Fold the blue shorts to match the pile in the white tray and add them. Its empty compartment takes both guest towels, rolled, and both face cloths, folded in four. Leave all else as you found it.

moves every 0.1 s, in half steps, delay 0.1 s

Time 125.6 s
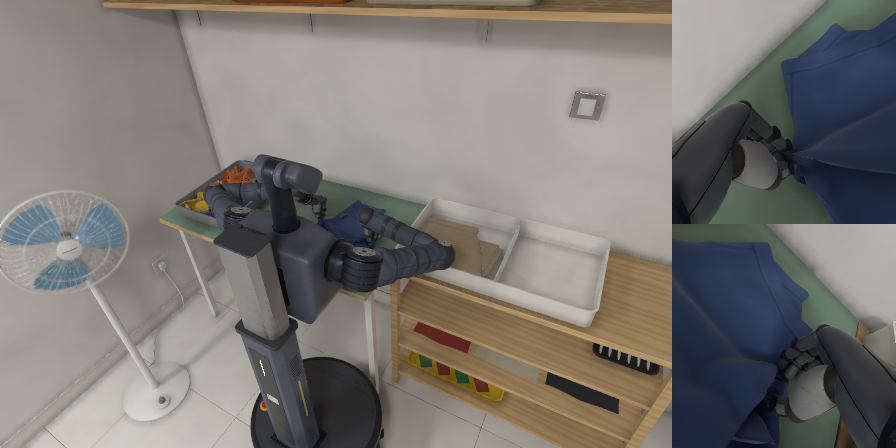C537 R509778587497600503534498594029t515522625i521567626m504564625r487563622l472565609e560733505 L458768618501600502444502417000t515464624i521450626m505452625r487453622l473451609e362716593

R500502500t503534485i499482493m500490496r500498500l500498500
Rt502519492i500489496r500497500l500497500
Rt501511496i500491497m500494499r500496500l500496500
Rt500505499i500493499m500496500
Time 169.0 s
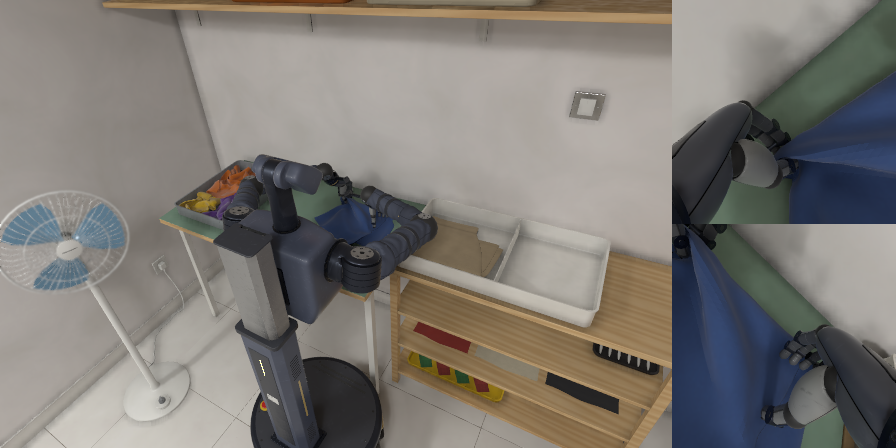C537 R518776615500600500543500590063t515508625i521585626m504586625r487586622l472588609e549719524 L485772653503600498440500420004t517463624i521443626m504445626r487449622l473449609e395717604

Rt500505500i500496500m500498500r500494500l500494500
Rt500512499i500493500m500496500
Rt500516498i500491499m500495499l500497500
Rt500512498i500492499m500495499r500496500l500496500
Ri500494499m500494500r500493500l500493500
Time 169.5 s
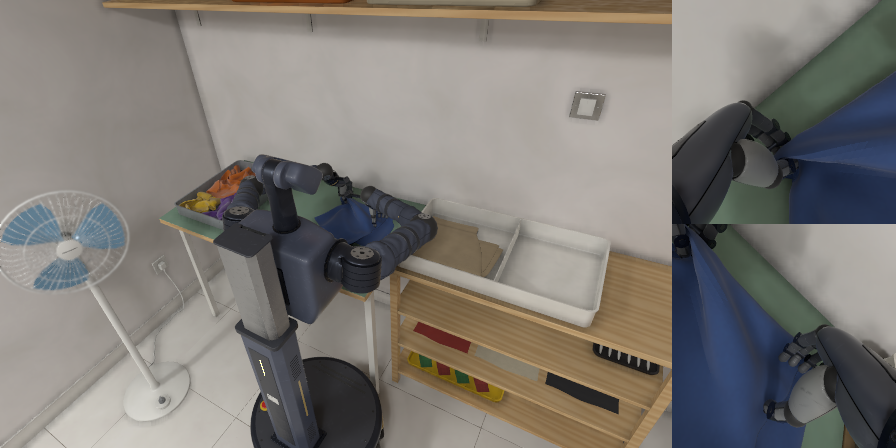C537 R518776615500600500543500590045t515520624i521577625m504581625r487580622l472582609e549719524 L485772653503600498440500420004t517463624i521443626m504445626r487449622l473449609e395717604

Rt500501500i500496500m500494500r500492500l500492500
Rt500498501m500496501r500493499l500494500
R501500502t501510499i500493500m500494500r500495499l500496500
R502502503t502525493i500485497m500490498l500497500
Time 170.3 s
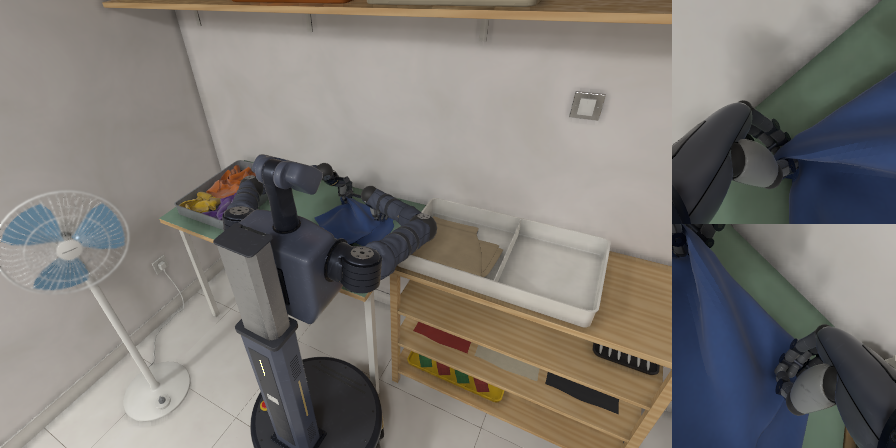C537 R518777617500600500543500590000t517551615i521558622m504561622r487566621l472568609e548719524 L485772653503600498440500420004t517463624i521443626m504445626r487449622l473449609e395717604

R504502507t502510496i499486496m500495500r500494500l500494500
R499500498t499486507i500505502m500505503r500497500l500498500
Rt500499503i500497500m500502502r500497500l500497500
Rt502513495i500489496m500497499r500497500l500497500
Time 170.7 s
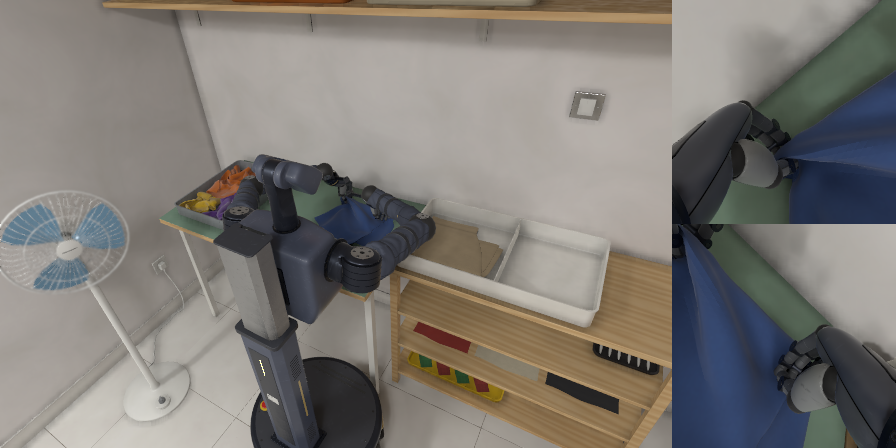C537 R518777617500600500543500590000t516549618i521557624m504557623r487559621l472562609e548720524 L485772653503600498440500420004t517463624i521443626m504445626r487449622l473449609e395717604

Rt503523488i500485494m501492497
Rt503521489i499486494m501493498r500497500l500497500
Rt499481506i499507502m500508503r500506500l500506500
Ri499508502
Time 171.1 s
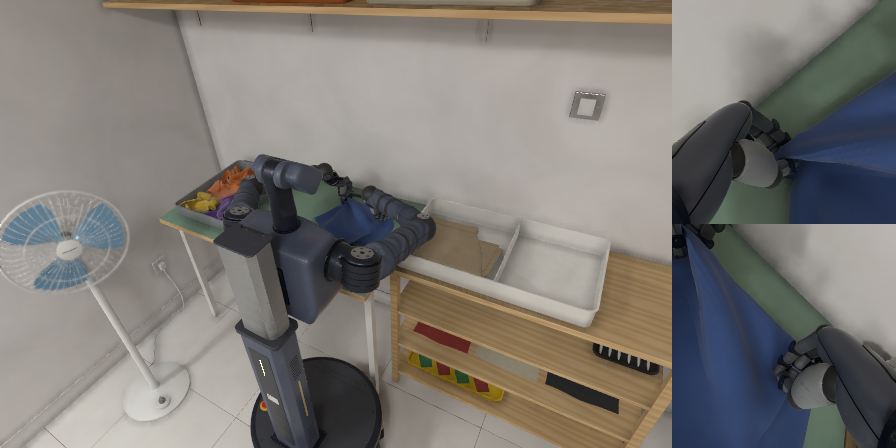C537 R518777617500600500543500590000t515551618i521557624m505555623r487556621l472558609e548720524 L485772653503600498440500420004t517463624i521443626m504445626r487449622l473449609e395717604

Rt500481505i500509502
Ri500507501
Rt500495500
hold
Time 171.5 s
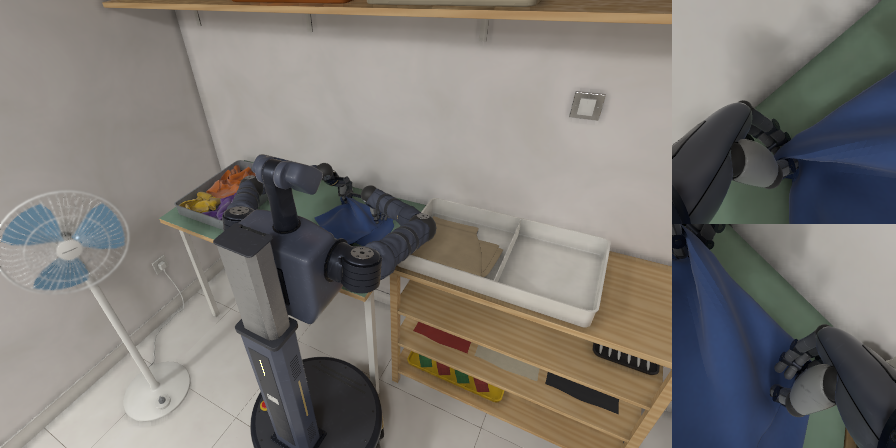C537 R518776617500600500543500590016t515533624i521564626m504563625r487563621l472565609e548720524 L485772653503600498440500420004t517463624i521443626m504445626r487449622l473449609e395717604

Rt500497501
Ri500501500
hold
Ri500500501
Rt501494500i500505500m500505500r500505500l500505500
R502498499t501484500i500515500m500513500r500514500l500511500
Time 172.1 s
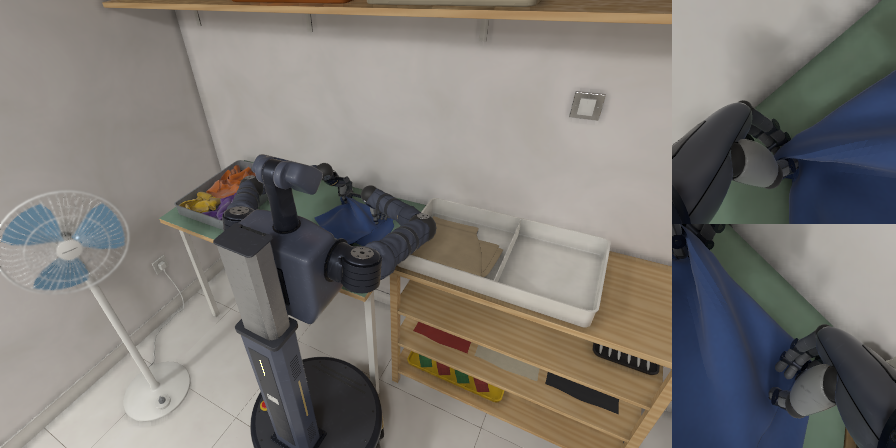C537 R518776617500600500543500590020t515529625i521565626m504564625r487564621l472566610e548720524 L485772653503600498440500420004t517463624i521443626m504445626r487449622l473449609e395717604

R502496499t501473498i500527498m500519500r500521500l500520500
R500494500t500471498i500529498m500519500
R499492498502500499500t500477497i500523497m500517499r500511500l501510500
R499490498t500486498i501515498m500508500
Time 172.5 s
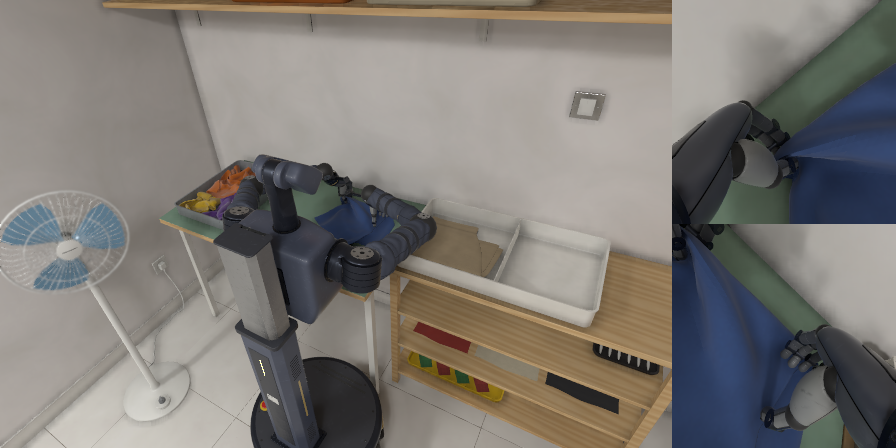C537 R518775617500600500543500590070t516502623i521590624m504584625r487584621l472585610e548719524 L485772653503600498440500420004t517463624i521443626m504445626r487449622l473449609e395717604

R499490498t500501501i501502500m500499500r501500500l500500499
R499492498t500520503i500485502m500492500r500495500l500496499
R499492498502500499500t501536500i499475502m500489499
R498494497t502545494i499472499m500488498
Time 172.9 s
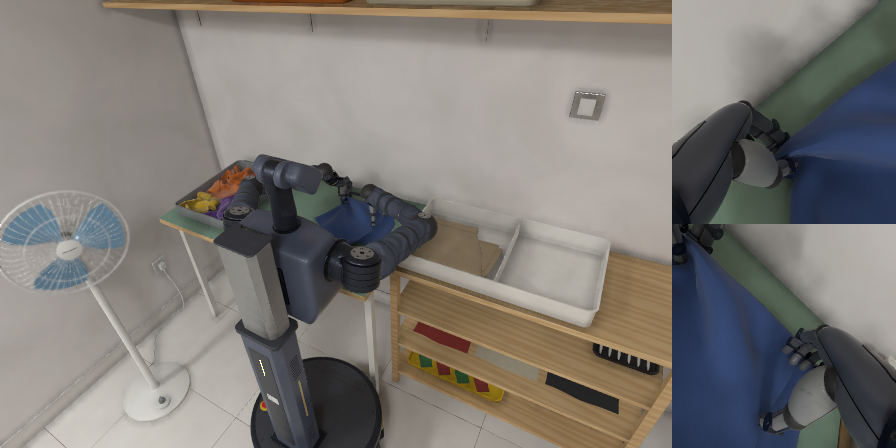C537 R518774616501600501543499590065t515506625i521589625m504583625r487583622l473584609e549718524 L485772653503600498440500420004t517463624i521443626m504445626r487449622l473449609e395717604

R498494497t499496499i500498500m500501500r500504500l500505500
R498496497t499479501i501512500m500509501r500506500
R498496497i501515501
R498498497l500501500
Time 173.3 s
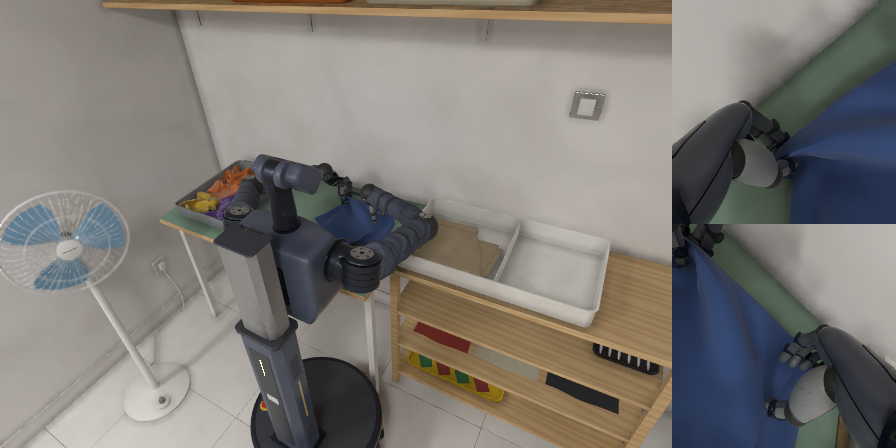C537 R518773616501600502543498590056t515513624i521583625m504584625r487586622l472588609e550718524 L485772653503600498440500420004t517463624i521443626m504445626r487449622l473449609e395717604

R497498495l500501500
R496498493
R496498493
R496500493
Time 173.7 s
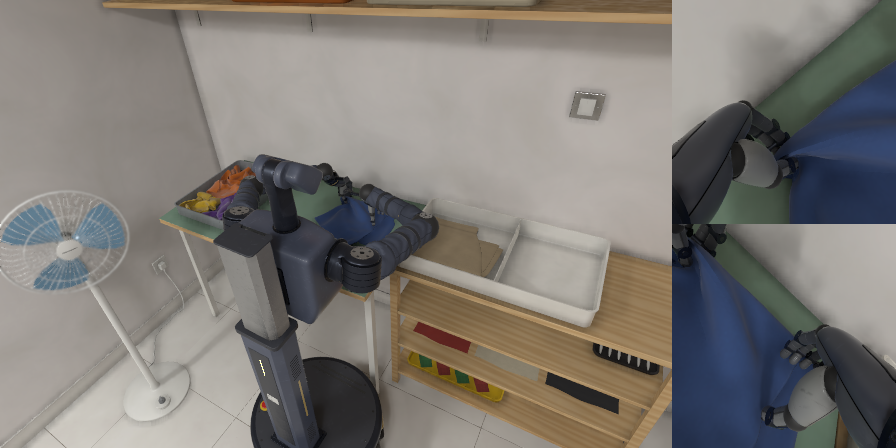C537 R517772614501600502543498590065t515507624i521587625m504587625r487587622l472589609e550718523 L485772653503600498440500420004t517463624i521443626m504445626r487449622l473449609e395717604

R496500493
R496500493
R497498495
hold
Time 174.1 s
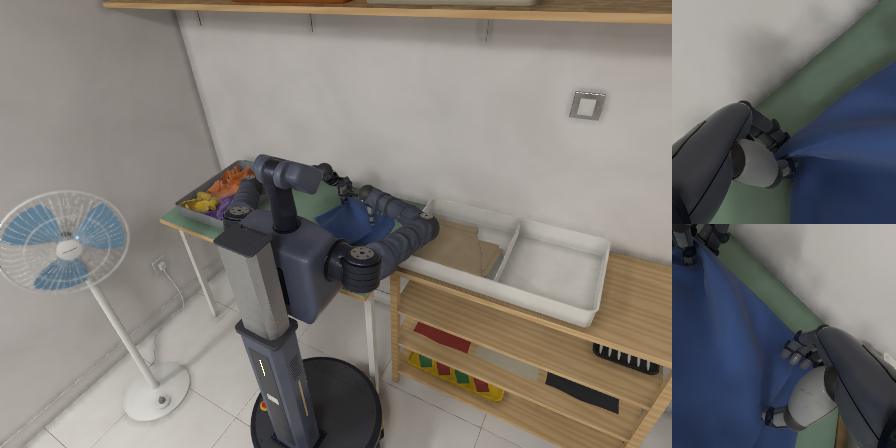C537 R516772613501600502543498590065t515507624i521587625m504587625r487587622l472589609e551718523 L485772653503600498440500420004t517463624i521443626m504445626r487449622l473449609e395717604

hold
R500500500
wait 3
R500504500
R500508500
R499514498
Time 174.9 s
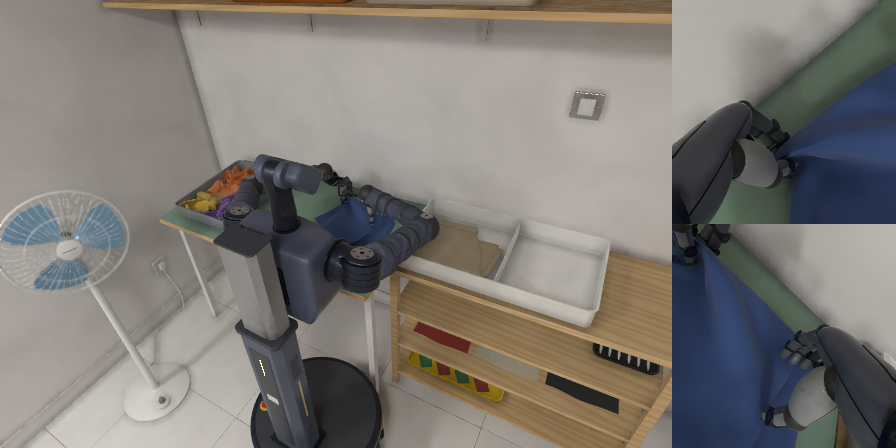C537 R516772613501600502543498590065t515507624i521587625m504587625r487587622l472589609e550718523 L485772653503600498440500420004t517463624i521443626m504445626r487449622l473449609e395717604

R499516498503500501500
R500518500
R502516499
R500514500
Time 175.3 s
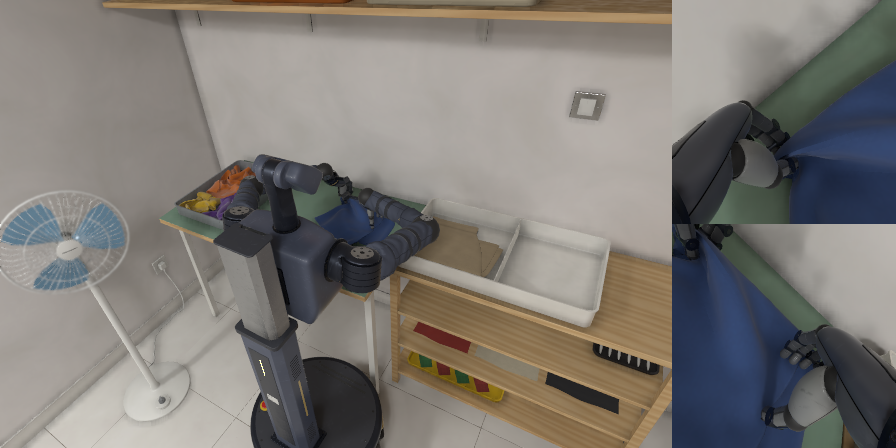C537 R516776613501600503543497590065t515507624i521587625m504587625r487587622l472589609e550721522 L485772653503600498440500420004t517463624i521443626m504445626r487449622l473449609e395717604

R500510500
hold
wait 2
Rt500510500i500491500m500492500r500492500l500491500
R502504503t500513500i500488500m500488500r500488500l500487500
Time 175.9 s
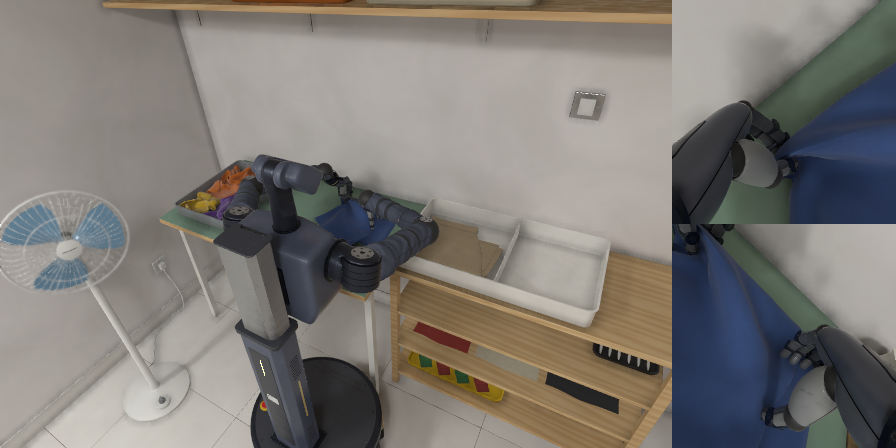C537 R516777613501600503543497590065t515507624i521587625m504587625r487587622l472589609e550721522 L485772653503600498440500420004t517463624i521443626m504445626r487449622l473449609e395717604

R503504505t500513500i500488500m500488500r500488500l500489500
R504504507t500512500i500488500m500488500r500488500l500489500
R504504507t500511500i500488500m500488500r500488500l500488500
R504504507t500510500i500488500m500489500r500490500l500493500
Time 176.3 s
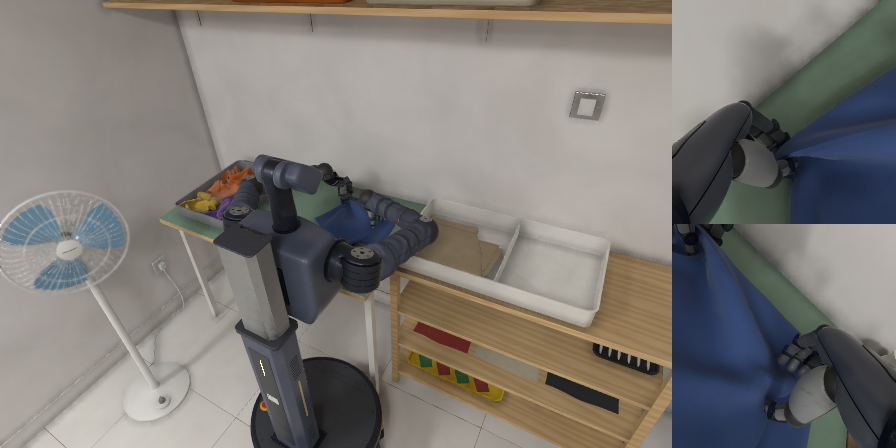C537 R516777614501600503543497590043t515516624i521574625m504573625r487574622l472575609e550721522 L485772653503600498440500420004t517463624i521443626m504445626r487449622l473449609e395717604

R503504505t501511500i500494500m500495500l500495500
R503504505t502507499i499495499r500495500l500495500
R502504506t503523494i499486496m500493498r500494500l500493500
R503504508t505536486i499479493m500489496r500494500l501494500
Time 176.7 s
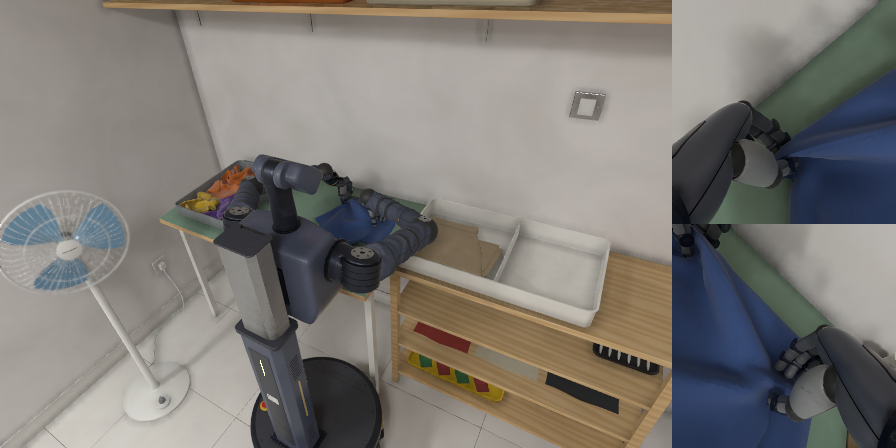C537 R517777615501600503543497590026t514524625i521565626m504564625r487563622l472565609e549721523 L485772653503600498440500420004t517463624i521443626m504445626r487449622l473449609e395717604

R504504507t504532486i499481493m500490496
R503502505t502518493i499488496m500493498r500496500l500496500
R503502505t501511496i499491497m500495499r500496500l500496500
R504504507t501506498i500493499m501496500
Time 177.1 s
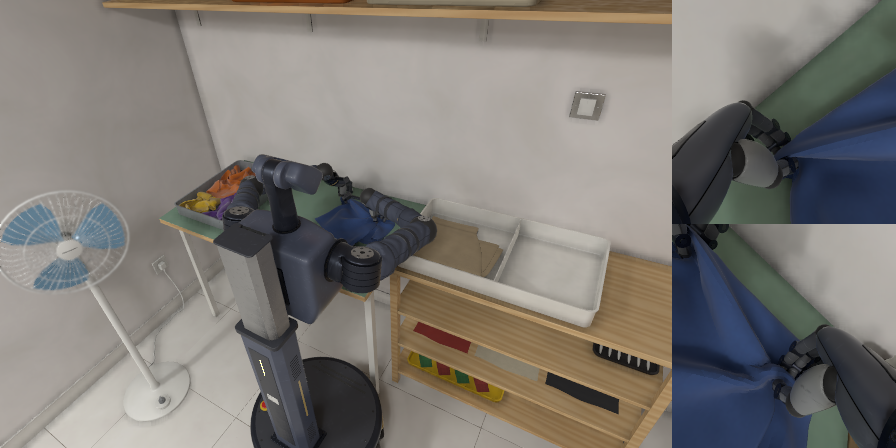C537 R517777617501600503543497590003t516539621i520556624m504557624r487556622l472558609e548721524 L485772653503600498440500420004t517463624i521443626m504445626r487449622l473449609e395717604

R504504507t500504499i500495499r500496500l500497500
R504502507t500502500i500496500m500497500l500497500
Rt500501501i500498500m500498500
R502504503t500500501i500499500r501498500l500498500
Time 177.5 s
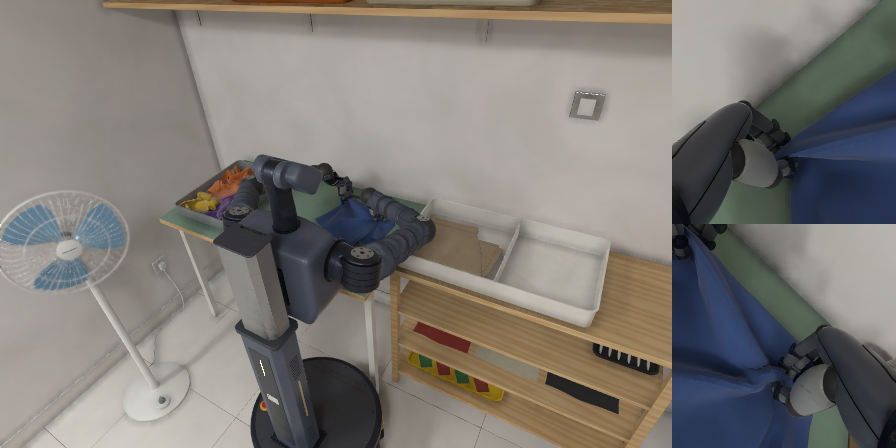C537 R518777618501600503543497590004t516536623i520554624m504555624r487552622l472554609e548721524 L485772653503600498440500420004t517463624i521443626m504445626r487449622l473449609e395717604

Rm500499500r501498500l500498500
Rt500501500r500498500
Rt499500500i500500501
hold
hold
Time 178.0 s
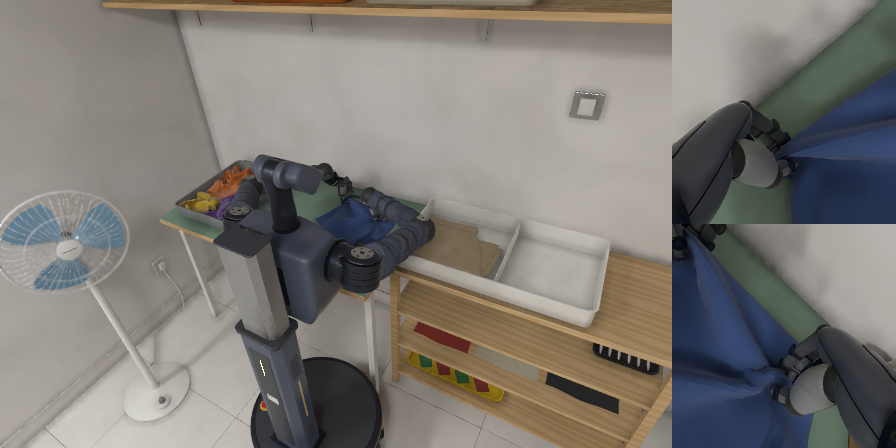C537 R518777618501600503543497590005t516534624i521553624m504554625r487550622l472552609e548721524 L485772653503600498440500420004t517463624i521443626m504445626r487449622l473449609e395717604

R501500502r500499499l500499500
R503498501
R503498501
R503496501499500498500
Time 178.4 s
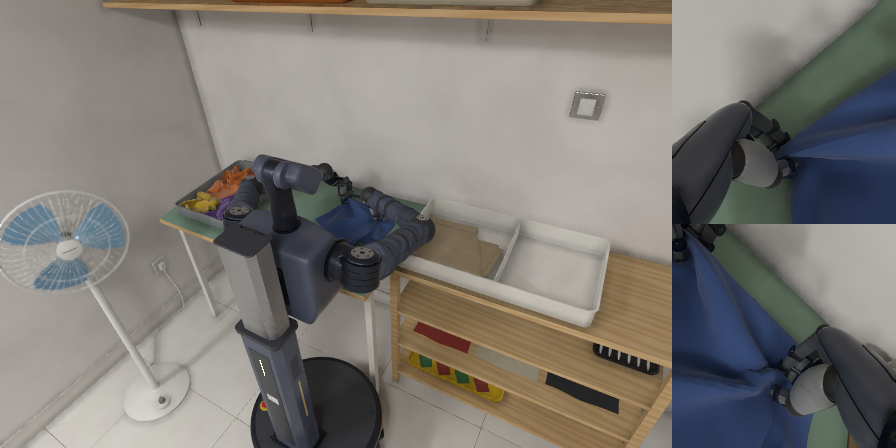C537 R518777618501600503543497590006t515533624i520553625m504554625r487549621l472551609e548721524 L485772653503600498440500420004t517463624i521443626m504445626r487449622l473449609e395717604

R501496502
Rt500501500m500499501
hold
Rr500499500
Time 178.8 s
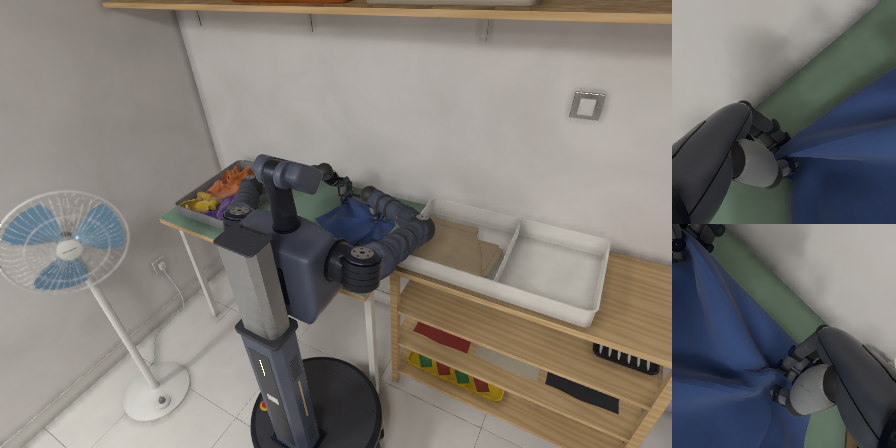C537 R518776618502600502543497590006t515533624i521553625m504554625r487549621l472551609e547721525 L485772653503600498440500420004t517463624i521443626m504445626r487449622l473449609e395717604

Rl500499500
hold
Rt500502500
R501502502
Rm500499500r500499500
Ri500499500l501499500
R500500500
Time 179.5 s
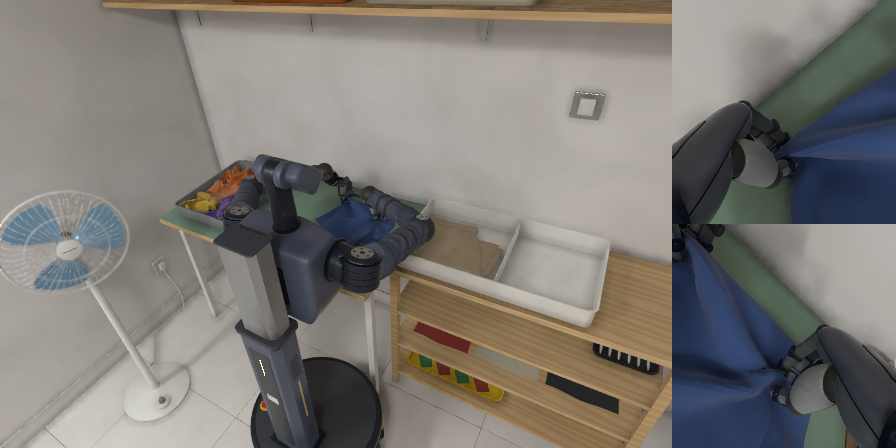C537 R518776618502600502543497590006t515533625i521553625m504553626r487548621l472550609e547721525 L485772653503600498440500420004t517463624i521443626m504445626r487449622l473449609e395717604

Rt500503499m500499499
Rt500507498i500497499m500498499
Rt501511497i500495498m500496498
Rt501515495i500493497
hold
Rt501514496
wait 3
Ri499493498
hold
Rm501496499
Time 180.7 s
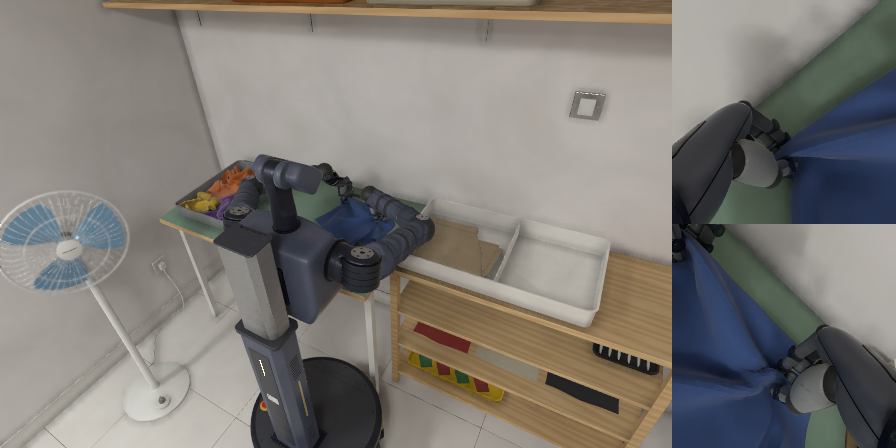C537 R518776618502600502543497590003t515535624i521552625m504552625r487547621l473549609e547721525 L485772653503600498440500420004t517463624i521443626m504445626r487449622l473449609e395717604

Rt501514495m501495498
hold
R500498500i500493497
R500492500
R503486501
R503480501
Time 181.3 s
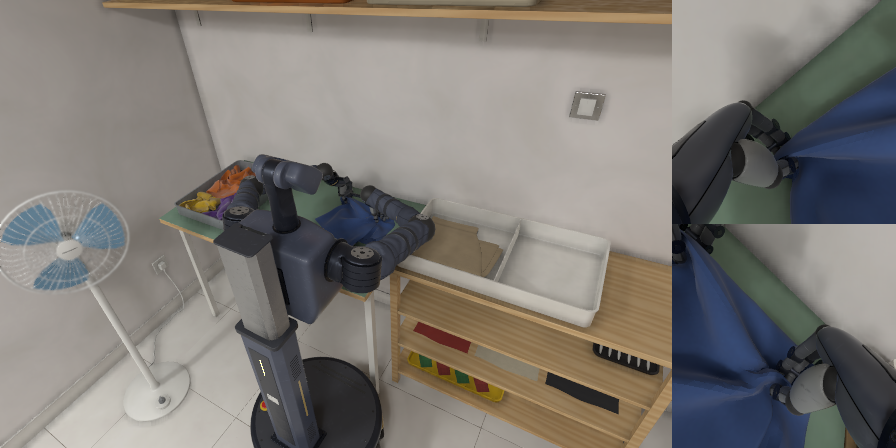C537 R518776618502600502543497590002t516534624i521551625m505552625r487547621l473549609e547720525 L485772653503600498440500420004t517463624i521443626m504445626r487449622l473449609e395717604

R504478502
R506478501
R507478503499498503500
R508476505500494504500
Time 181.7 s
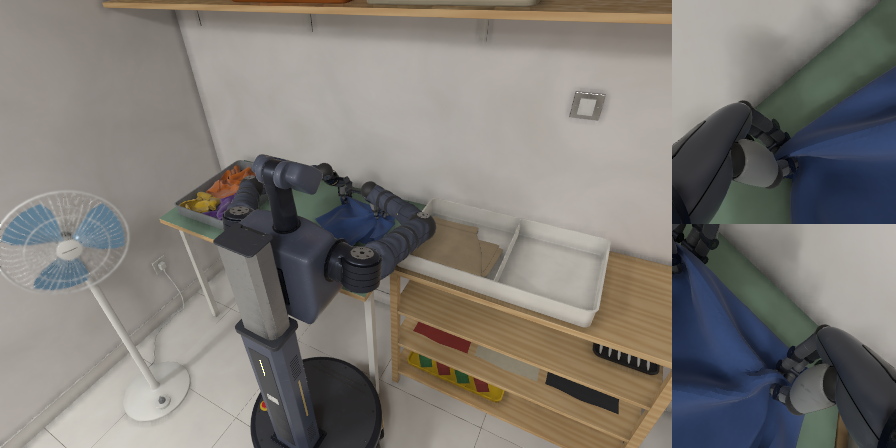C537 R519771619502600502543497590002t516534624i522551625m505552625r487547621l473549609e548718525 L485772653503600498440500420004t517463624i521443626m504445626r487449622l473449609e395717604

R510478505500490504500
R510480505500486507500
R509482506500488507500
R508486505500492504500
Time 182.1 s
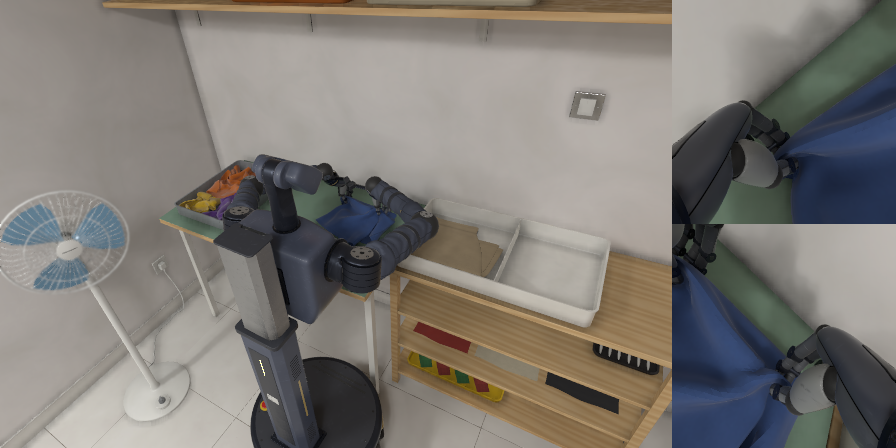C537 R521766620496600502535499593002t516535624i522551625m505552625r487547621l473549609e550716523 L485772653503600498440500420004t517463624i521443626m504445626r487449622l473449609e395717604

R506492501499494503500
R503496501
hold
hold
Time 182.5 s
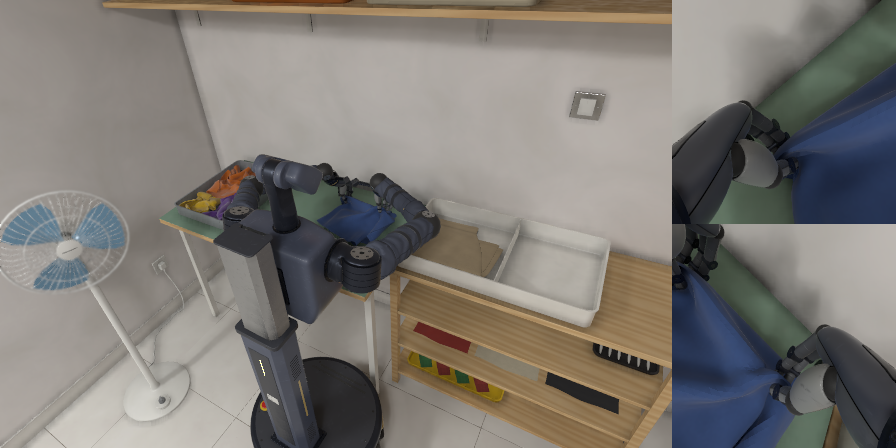C537 R522765620495600502532500595002t516535624i522551625m505552625r487547621l473549609e551716523 L485772653503600498440500420004t517463624i521443626m504445626r487449622l473449609e395717604

hold
R496506498501504497500
R492512495501508497500
R489520493501510494500
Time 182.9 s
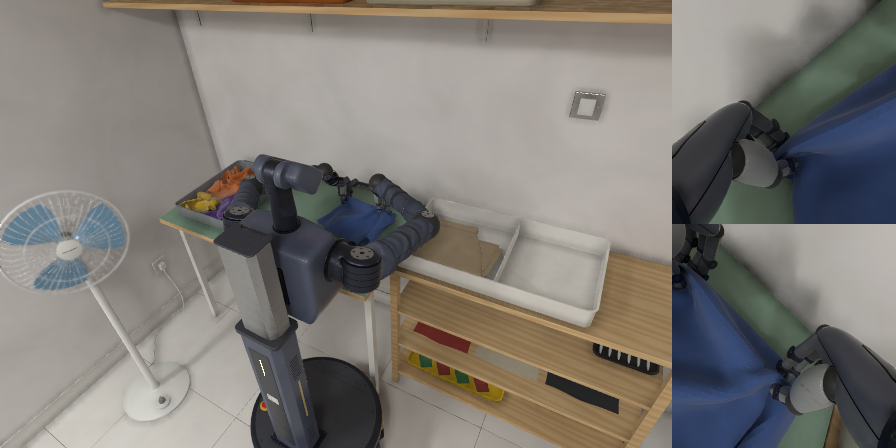C537 R521766620496600502535499594002t516535624i522551625m505552625r487547621l473549609e550717523 L485772653503600498440500420004t517463624i521443626m504445626r487449622l473449609e395717604

R487524491500512493500e489504509
R487528491500512493500e490506506
R490528492500510496500e492510503
R490530492e494512502
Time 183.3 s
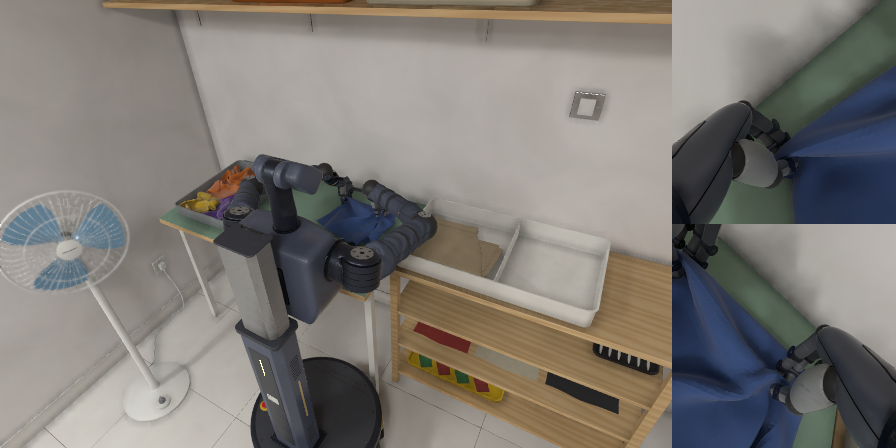C537 R519771619501600503542497591002t516535624i522551625m505552625r487547621l473549609e549718524 L485772653503600498440500420004t517463624i521443626m504445626r487449622l473449609e395717604

R494528494
R497522495
R498516497
R499508498
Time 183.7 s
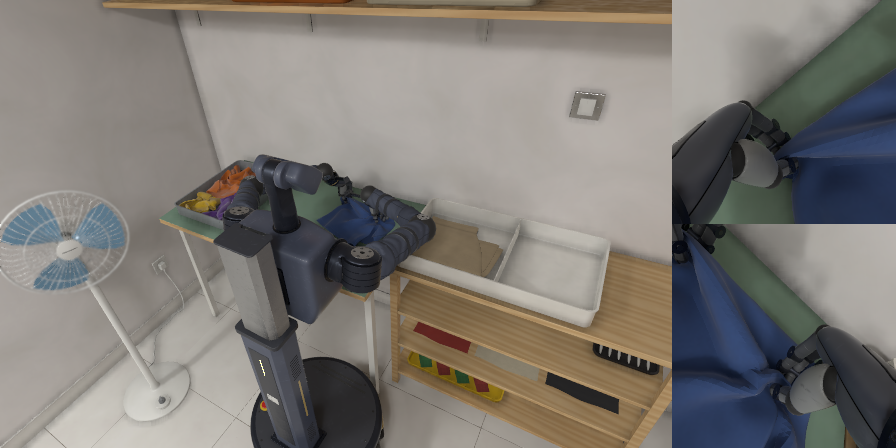C537 R518776618501600502543498590002t516535624i522551625m505552625r487547621l473549609e548720524 L485772653503600498440500420004t517463624i521443626m504445626r487449622l473449609e395717604

hold
hold
R499502498t500511497i499497499m500499499r500503501l498503501
R498502494t500496500i500512502m499514501r499512502l496514503
R497502492t499479501i499524502m499529501r497533502l498530502
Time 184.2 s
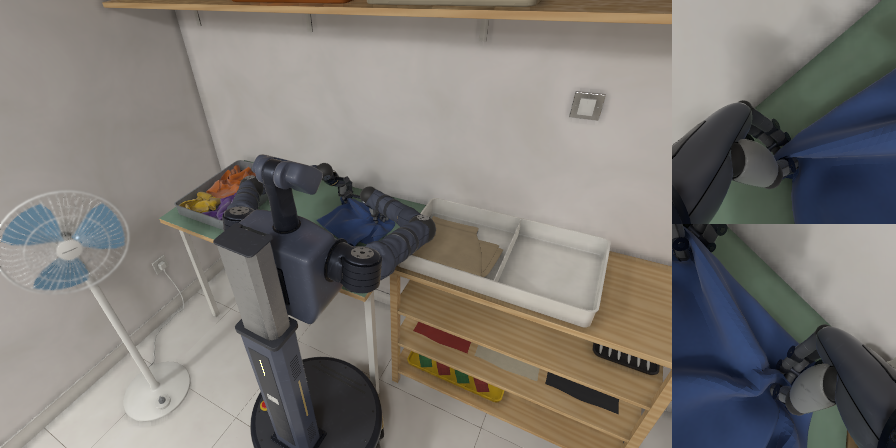C537 R518777617501600502543498590003t516535624i521552626m505553625r487549622l472550610e548721524 L485772653503600498440500420004t517463624i521443626m504445626r487449622l473449609e395717604

R497502492t499472501i500533500m500531500r500534500l502533499
R498502494t500473500i499529498m500524499r501521499l503524497
R497502495t501479498i500522496m500515498r503510498
R497502495t501485497i500514496m500509498r501505499l501505499
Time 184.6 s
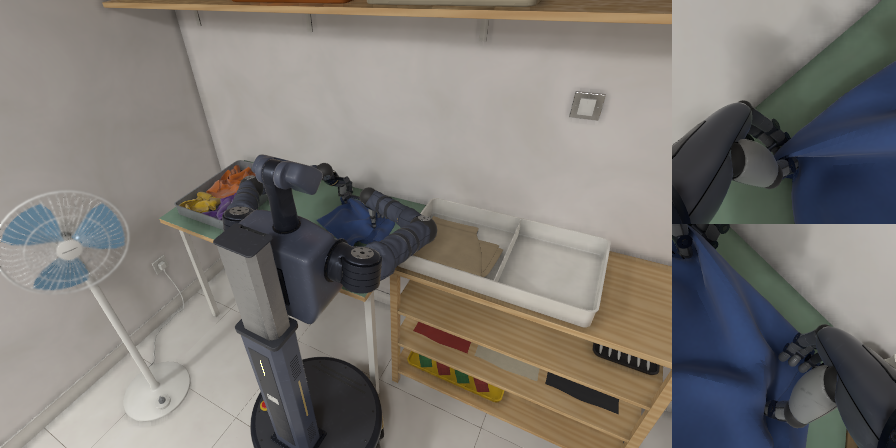C537 R517777616501600502543498590065t514508625i521587625m504587625r487583622l472586610e549721523 L485772653503600498440500420004t517463624i521443626m504445626r487449622l473449609e395717604

R497502495i500509498m500506499
R497502495t501498499i500501500m500503500r500500499l501499500
R497502495t501512502i500490502m500496501r500496500l500495500
R497502495t501524501i500483502m500492501
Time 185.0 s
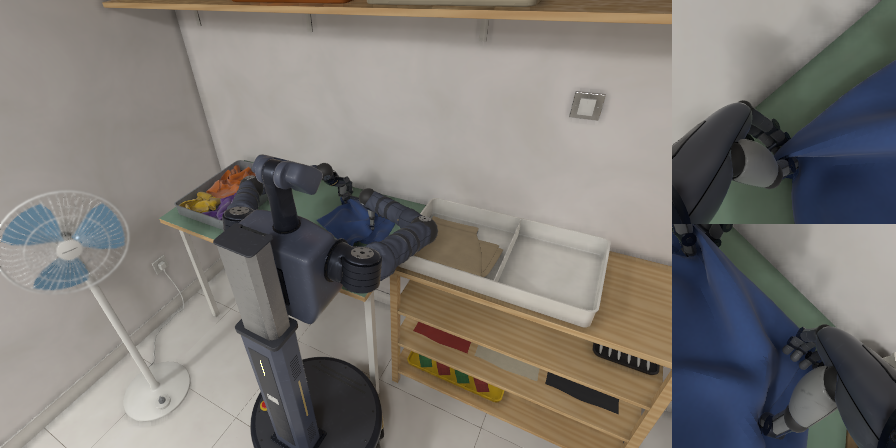C537 R516777614501600502543498590074t515502623i521591624m504591624r487585621l473586610e549721523 L485772653503600498440500420004t517463624i521443626m504445626r487449622l473449609e395717604

R498502494t502532498i500480501m500490500
R498502494t502524497m500492500r500497500l500499500
R498502494t501512498i500490499m500491500r500492500l500493500
R496504493t500501500i500493499m500491500r500488500l500489500
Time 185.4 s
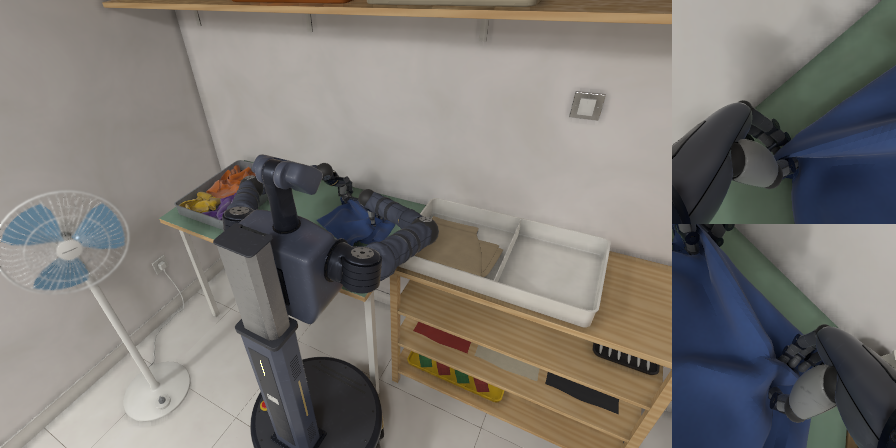C537 R516777613501600502543498590031t516531622i521573625m504581625r487581622l472583609e550722522 L485772653503600498440500420004t517463624i521443626m504445626r487449622l473449609e395717604

R496504493t499497501r500489500l500489500
R497502492t499495501i500497500m500496500r500492500l500493500
R497502492500500500500m500498500r500495500l500495500 Lr500502500
Rt500495501
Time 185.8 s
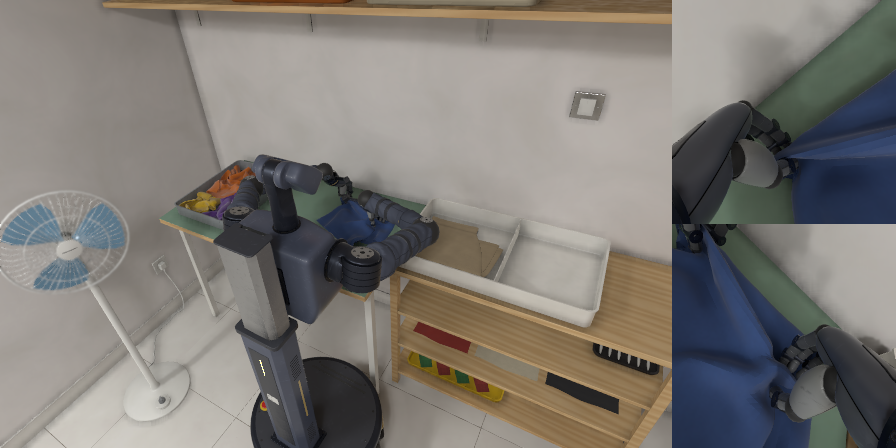C537 R515777612501600502543497590027t515530622i521570625m504573625r487568622l472571610e550722522 L485772653503600498440500420004t517463624i521443626m504445626r487449622l473449609e395717604

R498504497t500495501i500499500
hold
Rt500496501r500499500l500499500
Rt500496501
hold
Ri500499500
Rt500497501m500500501
R499492498500498500500
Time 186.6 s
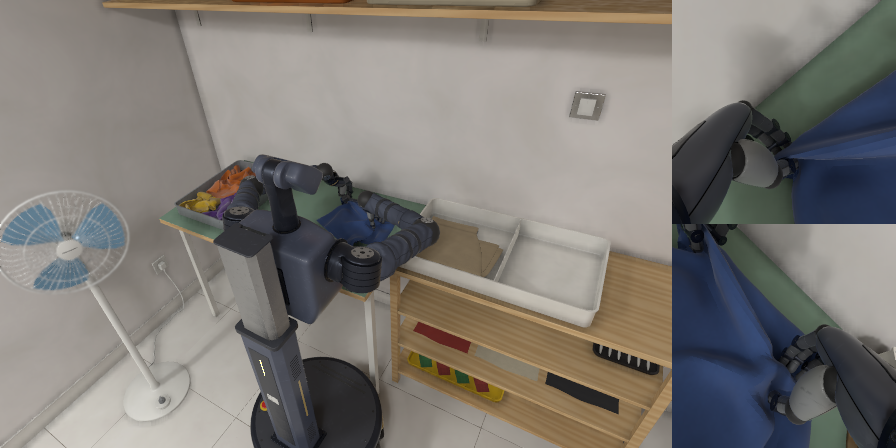C537 R515777612501600503543497590032t515525623i521571625m504572625r487566622l472568610e550722522 L485772653503600498440500420004t517463624i521443626m504445626r487450622l473449609e395717604

R500476496500496500500
R498462489498494501500i500498500m500499500
R496452486498492501500r500499500l500499500
R491456482499484498500t500496500i500504500m500502500r500509500l500509500
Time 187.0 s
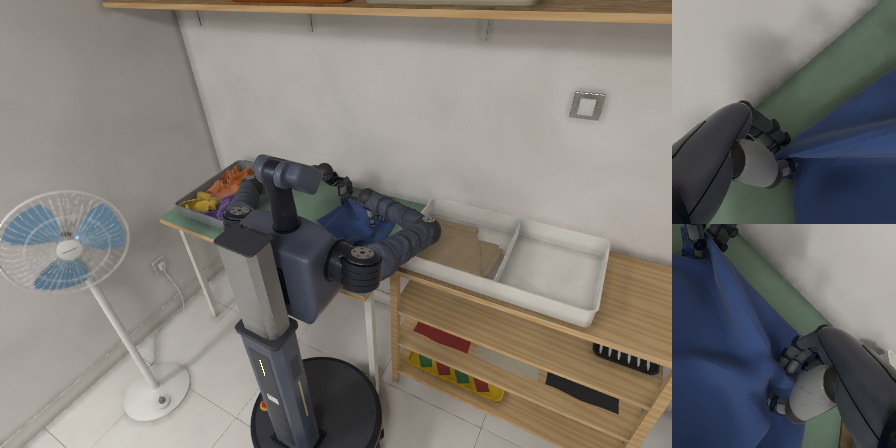C537 R515773611501600502541498591034t515523624i521570625m504572626r487566622l472568610e552720521 L485772653503600498440500420004t517463624i521443626m504445626r487450622l473449609e395717604

R486470478500476500500t500488500i500513500m500511500r500518500l499517500
R484480475500470500500t500485500i500516500m500514500l500517500
R481486470498468501500i500512500r500513499l501510500
R477488463498468501500e522486479
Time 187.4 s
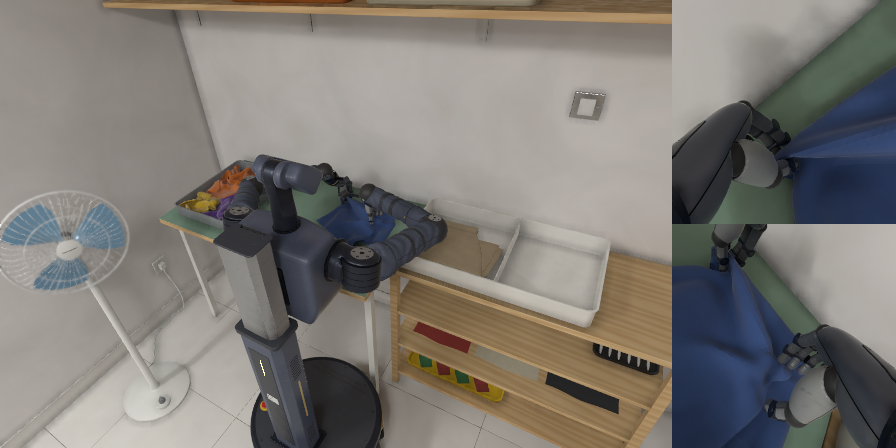C537 R512766606501600502525498597053t515513624i521581625m504581626r487581622l471583610e556717517 L485772653503600498440500420004t517463624i521443626m504445626r487450622l473449609e395717604

R471490457500468500500l501503499
R466490450500468500500r500501500
R463492445500466500500
R460494440500466500500l500501500
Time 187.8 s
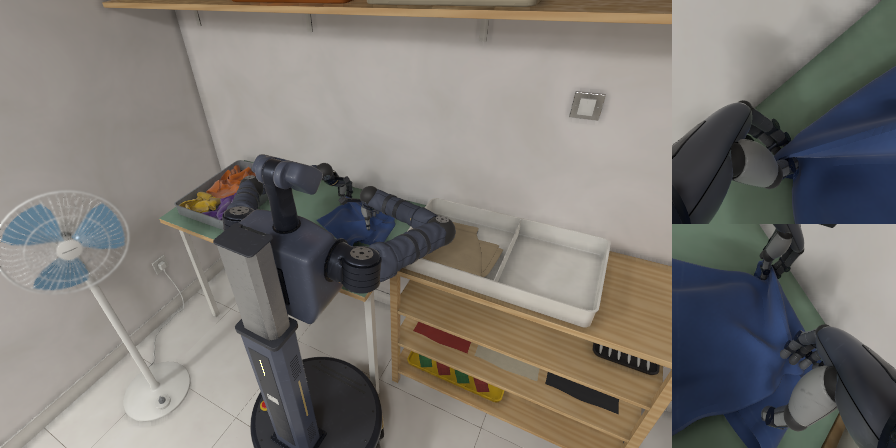C537 R505763595501600502498498600065t514507624i521586625m504586626r487587621l473588609e562715511 L485772653503600498440500420004t517463624i521443626m504445626r487450622l473449609e395717604

R455496436498468501500
R458498441498472501500e514496481
R467500455498478501500e508494490
R480500472498488501500
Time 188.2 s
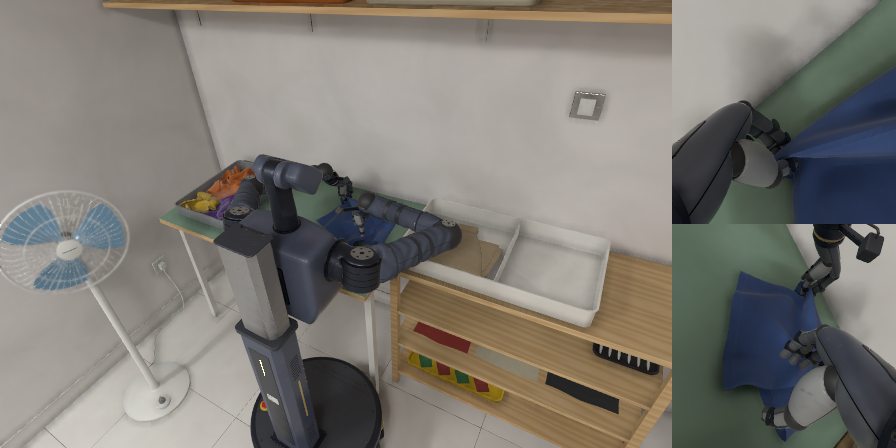C537 R496762584500600502477498597065t514507624i521586625m504586626r487587621l473589609e565715507 L485772653503600498440500420004t517463624i521443626m504445626r487450622l473449609e395717604

R493500488
hold
R500500500500500500500
R500500500
hold
